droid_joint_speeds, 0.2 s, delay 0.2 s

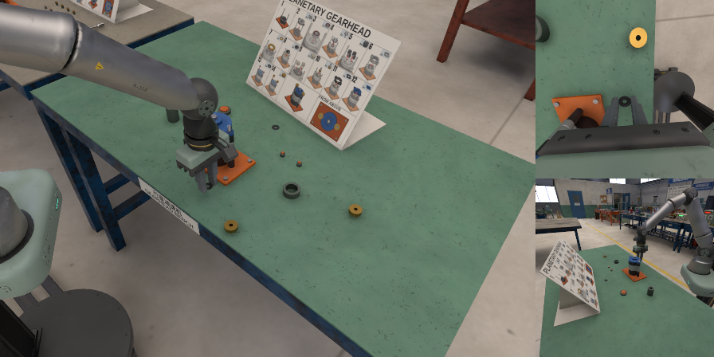R joints 33 27 43 111 -24 50 -105, 506 6 870, 0 0 -100, -81 -59 0, 21. Torso joints 420. Base. Camera 477 -624 1509, 18 68 -71, 97 -23 3

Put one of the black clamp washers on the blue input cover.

[-0.17, -0.01, 0.05, -0.40, 0.07, 0.39, 0.06, 0.92, 0.000, 0.000, 0.000, 0.00]
